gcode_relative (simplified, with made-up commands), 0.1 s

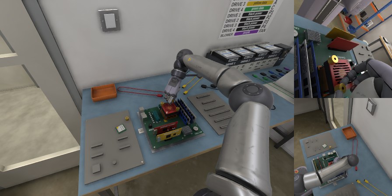R 443 -359 58, 0 0 -100, -43 90 0, 4, tips 14 27 90, 15 50 92, 5 37 54, -9 34 49. Base. Head -30 42. Camera 123 -44 477, 64 -37 -67, -50 -87 0

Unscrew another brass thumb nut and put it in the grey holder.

G91 G1 X-0.3 Y0.4 Z0.0 A0.2 B-0.1 C12.2 S0.0
